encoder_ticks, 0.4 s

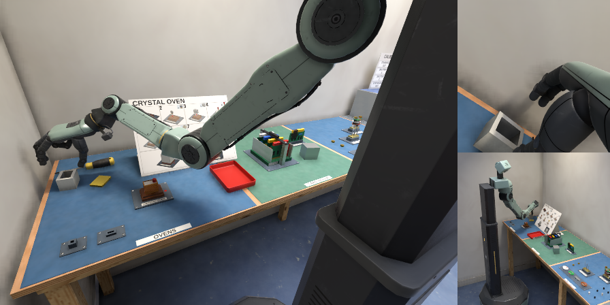R joints -34 37 69 41 -64 -57, 609 538 93, 15 32 -93, 7 94 34, 81, tips 19 6 149, 31 106 150, 8 106 150, -13 48 79. Torso joints 657. Base. Camera -196 345 483, 77 -43 -46, -46 -89 6
1656,2464,2828,2512,1320,1398,81,19,6,149,31,106,150,8,106,150,-13,48,79,657,0,0,2048

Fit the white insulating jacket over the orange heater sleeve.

1651,2441,2801,2530,1356,1361,72,20,9,149,31,100,150,8,100,150,-13,49,79,657,0,0,2048
